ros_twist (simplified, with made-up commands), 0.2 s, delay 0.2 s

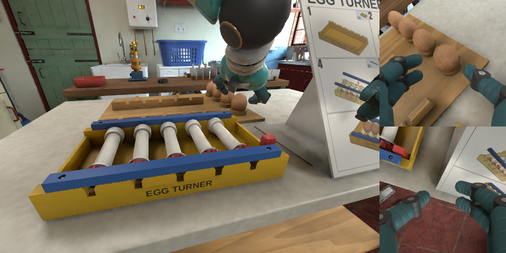R 428 -99 123, 32 23 -92, 83 -54 16, 32, tips 0 -25 145, 12 24 147, -12 24 146. L 600 67 79, 83 8 -55, -15 -93 -35, 51, tips 0 35 146, 12 -34 146, -12 -34 147. Base. Head 22 25. Camera 187 35 170, 84 34 -42, 38 -93 0

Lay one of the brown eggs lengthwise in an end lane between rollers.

right_twist: {linear: {x: 0.000, y: 0.000, z: 0.000}, angular: {x: 0.00, y: 0.00, z: 0.00}}
right_gripper: {position: 0.032}
right_thumb: {thumb_x: 0.000, thumb_y: 0.000, thumb_z: 0.000}
right_index: {index_x: 0.000, index_y: 0.000, index_z: 0.000}
right_middle: {middle_x: 0.000, middle_y: 0.000, middle_z: 0.000}
left_twist: {linear: {x: 0.040, y: -0.004, z: -0.035}, angular: {x: 0.02, y: -0.04, z: -0.05}}
left_gripper: {position: 0.052}
left_thumb: {thumb_x: 0.000, thumb_y: 0.000, thumb_z: 0.000}
left_index: {index_x: 0.000, index_y: 0.000, index_z: 0.000}
left_middle: {middle_x: 0.000, middle_y: 0.000, middle_z: 0.000}
cmd_vel: {linear: {x: 0.000, y: 0.000}, angular: {z: 0.00}}
head: {pan: 0.00, tilt: 0.00}
